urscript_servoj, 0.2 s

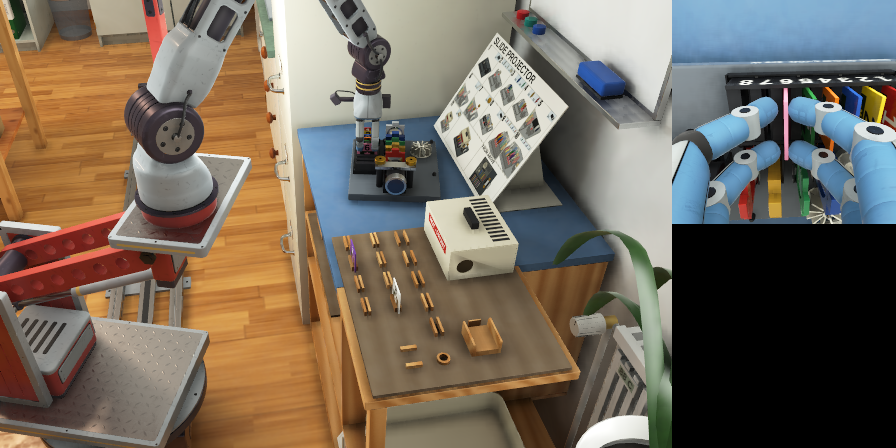R joints -42 32 117 4 30 -58, 644 339 82, 0 5 -100, -12 99 5, 7, tips 19 -12 147, 18 11 146, -18 11 146, -18 -11 147. Torso joints 412. Base. Camera 821 -1080 924, -14 78 -61, 99 17 -1
servoj([-0.7338, 0.5522, 2.0336, 0.0675, 0.5265, -1.0110])
rq_move(242)
set_thumb([0.019, -0.012, 0.147])
set_index([0.018, 0.011, 0.146])
set_middle([-0.018, 0.011, 0.146])
set_ring([-0.018, -0.011, 0.147])
set_torso([0.412])
set_base([0.000, 0.000, 0.0000])

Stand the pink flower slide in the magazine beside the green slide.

rq_move(218)
set_thumb([0.019, -0.014, 0.147])
set_index([0.018, 0.020, 0.146])
set_middle([-0.018, 0.018, 0.147])
set_ring([-0.018, -0.014, 0.147])
set_base([0.000, 0.000, -0.0001])
